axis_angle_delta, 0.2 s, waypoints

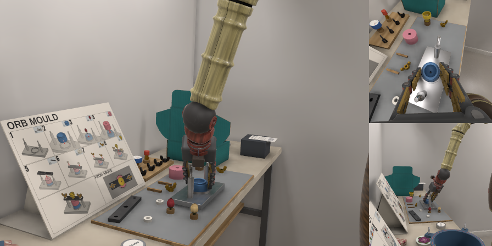R 651 152 886, 47 -40 -79, -64 -77 1, 54. Camera -197 811 1259, 80 -57 -19, -57 -82 4

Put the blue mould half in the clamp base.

position: 0.0 0.0 0.0; rotation: 0.90 -0.43 -0.05 0.1; gripper: 6.5
